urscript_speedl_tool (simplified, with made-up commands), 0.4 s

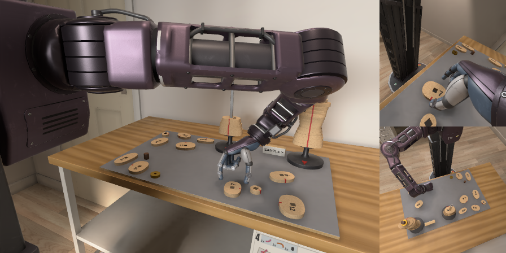R 113 317 540, -11 93 -35, -95 0 31, 35, tips 13 7 105, 13 72 105, 5 37 63, -8 33 55, -18 33 50. Base. Camera 360, 0 31 95, 100 1 0

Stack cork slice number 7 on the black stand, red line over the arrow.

speedl(in_tool([-0.008, 0.001, 0.038, 0.00, 0.00, 0.00]), a=5)
rq_move(177)
set_thumb([0.000, 0.012, 0.000])
set_index([0.000, -0.017, 0.000])
set_middle([0.000, 0.000, 0.000])
set_ring([0.000, 0.000, 0.000])
set_little([0.000, 0.000, 0.000])
set_base([0.000, 0.000, 0.000])
